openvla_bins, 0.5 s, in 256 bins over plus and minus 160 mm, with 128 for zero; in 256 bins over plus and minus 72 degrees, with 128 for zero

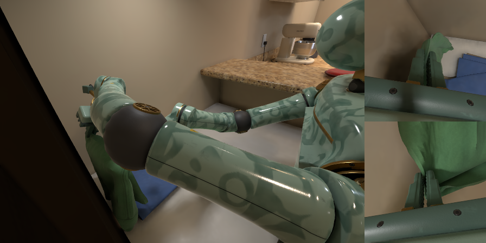R -164 106 466, -81 57 -15, 32 63 71, 6. L -322 41 577, -58 61 54, 65 -6 76, 7. Base. Camera 591, -6 -85 -52

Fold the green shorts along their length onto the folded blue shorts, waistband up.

139 141 148 134 131 123 13 139 141 149 131 128 128 10 128 128 128
